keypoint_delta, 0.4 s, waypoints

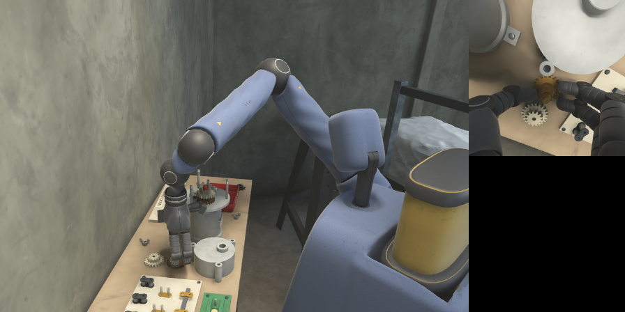R -138 669 871, 0 100 1, 31 1 -95, 32, tips 0 -28 159, 15 27 160, -15 27 160. Base. Camera 695, 1 38 93, 100 -4 0

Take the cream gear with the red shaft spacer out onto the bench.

R516349527484501499514501503t500498500i500502500m500502500 B500500500
